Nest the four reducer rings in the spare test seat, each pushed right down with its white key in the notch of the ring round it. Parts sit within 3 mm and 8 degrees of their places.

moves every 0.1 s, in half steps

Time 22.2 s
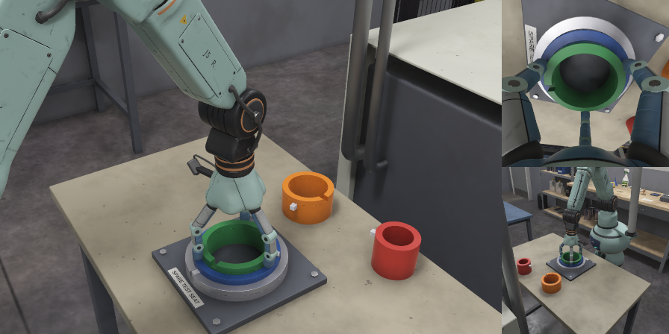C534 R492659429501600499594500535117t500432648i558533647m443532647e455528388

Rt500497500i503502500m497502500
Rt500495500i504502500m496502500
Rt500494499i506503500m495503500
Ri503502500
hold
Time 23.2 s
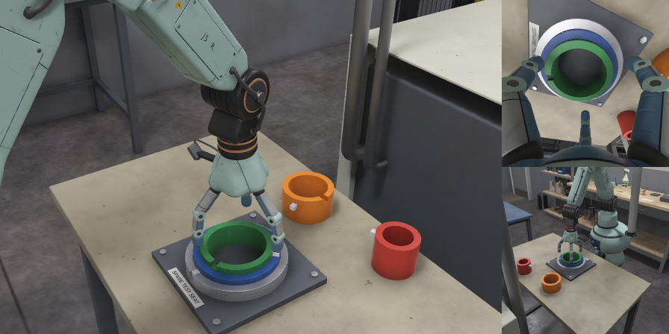C534 R494651433501600500590499543130t500427647i564537647m437536647e453526387

R545472559498446499500i493496500
R553482567498430499500i497499500m503498500
R554490570500424500500t500502499i498499499m503498499
R554492570500422500500t500502500i498499500m503498500
R554496570500422500500t500502500m503499500
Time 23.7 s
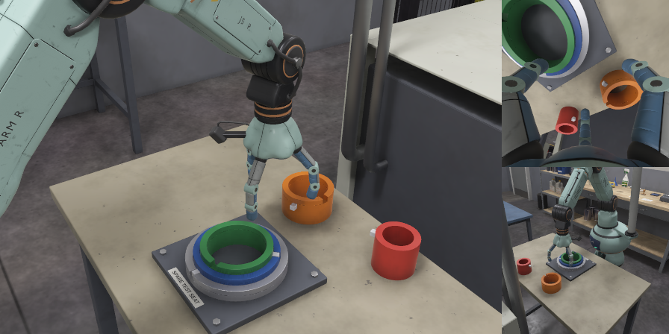C534 R508647451501600499545501589118t500433647i558534647m442533647e459535396

R554500572500422500500i497498501m504498501
R554504572502422499500t500514501i481489501m520489501
R552508569502426499500t500505501i493496501m508496501
R545512559501438498500t500517500i479488499m520488499
R537516549501454498500t500493499i510506498m489506499
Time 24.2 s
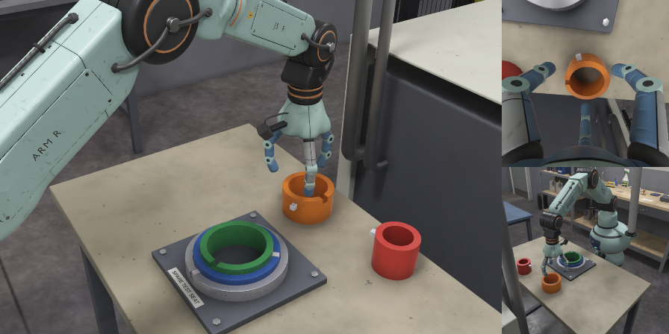C534 R522649469500600499481501598085t500446648i542524648m459524648e468552408

R525518531502474499500
R514518516502488501500
hold
hold
R500500500
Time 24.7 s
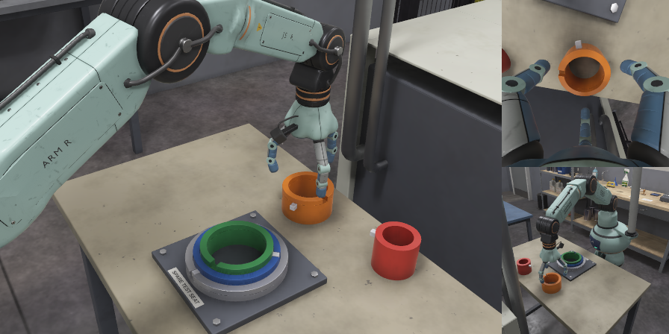C534 R525652473500600500472500596114t500435647i556532646m444532647e470560411

hold
R500502500
R502512501
R502524501499502498500
R502532501
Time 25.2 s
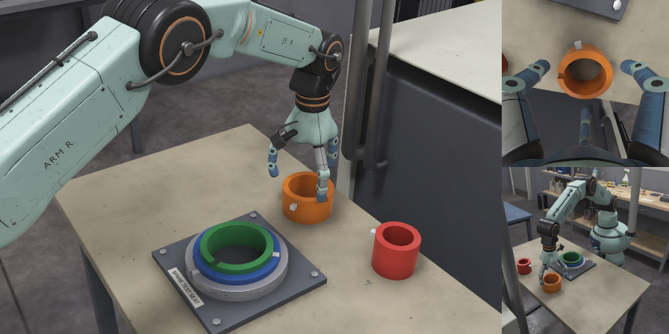C534 R525655473500600500473500596114t500435647i556533646m444532647e471561411

R502534501t500508500i494497500m504498500
R502528499t500514500i489494500m509495500
R500516500i489494500m509495500
R500508500i495497500m509495500
R500504500t500492500i501500501m504498500
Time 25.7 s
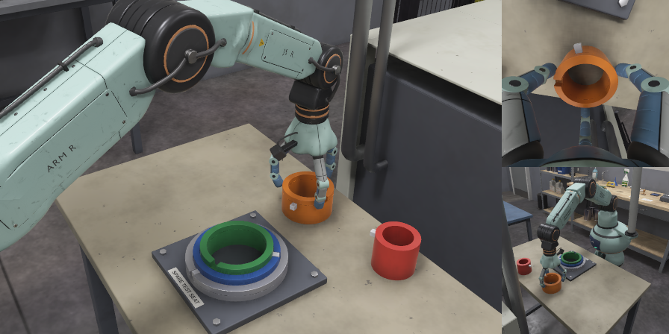C534 R525660473501600500473500596096t500445647i549529646m452528647e472564412

R500502500t500500501i491494500m508495499
Rt500516499i472483496m525485496
Rt500533495i456474486m541476487
Rt500536493i454474483m545476484
R500496500
R500478500
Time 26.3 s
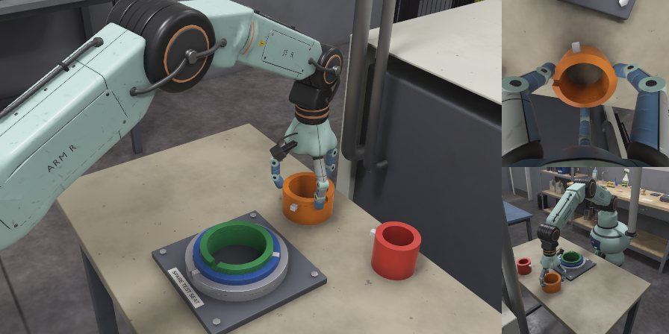C534 R525660473501600500473500596092t500444647i546526647m454525646e472564412

R498456499
R486432484t500533494
R470422463i456475484m543476485
R452430440500502500500t500532494i457475484m542477485
R438448422
